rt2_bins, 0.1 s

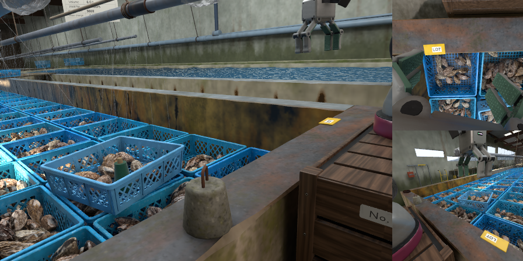R 545 -208 598, -5 1 -100, 31 95 -1, 112. Camera 192 666 619, 69 -67 -27, -71 -70 -6

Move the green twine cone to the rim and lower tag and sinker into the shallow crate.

0 141 138 121 128 128 113 0
